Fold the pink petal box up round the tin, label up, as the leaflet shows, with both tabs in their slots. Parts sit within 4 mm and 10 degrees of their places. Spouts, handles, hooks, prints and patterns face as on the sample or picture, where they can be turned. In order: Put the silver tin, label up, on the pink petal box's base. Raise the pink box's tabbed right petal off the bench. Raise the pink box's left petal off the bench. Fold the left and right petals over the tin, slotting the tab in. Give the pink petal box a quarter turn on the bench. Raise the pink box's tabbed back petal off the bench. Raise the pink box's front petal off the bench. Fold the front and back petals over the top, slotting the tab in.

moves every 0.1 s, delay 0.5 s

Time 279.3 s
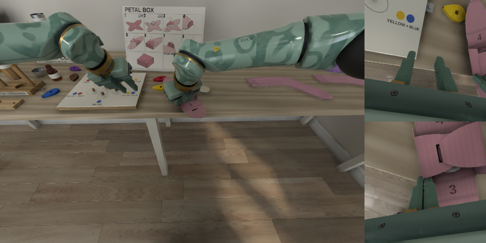C548 R495580352482590540585494552001e570513303 L454569356519588544598479500035e390514283 E499548

R505499499500493500500
R505499499500493500500
R504499499500492500500e507499498
R504499499500492501500
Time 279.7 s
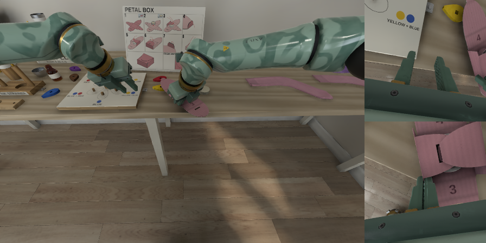C548 R497580352478590538579494561001e574514303 L454569356519588544598479500035e390514283 E499548

R505498499500492500500
R505499499501492500500
R505499500501493500500
R505499499500493500500
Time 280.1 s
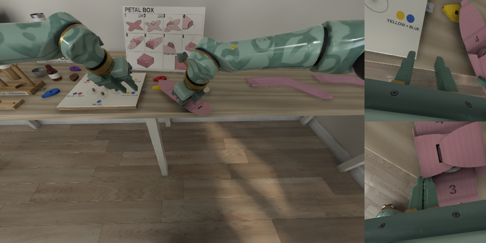C548 R499580352474590535572494570001e578515302 L454569356519588544598479500035e390514283 E499548

R505499500500492500500
R505499500500492500500
R504499500500492500500
R504499500500493500500
